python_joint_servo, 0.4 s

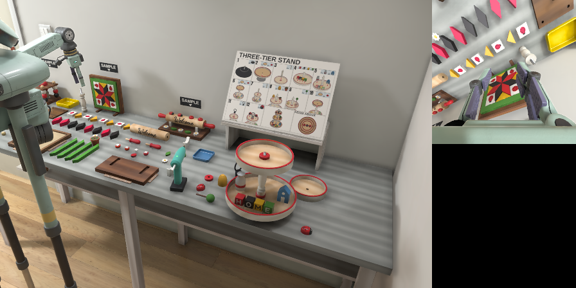R joints -69 109 82 70 73 95 -155, 768 299 210, 15 -4 -99, 49 87 5, 50. Torso joints 618. Base. Camera -504 -1063 816, 79 36 -49, 42 -91 1
arm.servo_j([-1.201, 1.900, 1.426, 1.229, 1.278, 1.652, -2.709])
arm.gripper.move(0.050)
torso.move(0.618)
base.move(0.000, 0.000, 0.000)

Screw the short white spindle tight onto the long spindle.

arm.servo_j([-1.153, 1.883, 1.457, 1.089, 1.295, 1.644, -2.698])
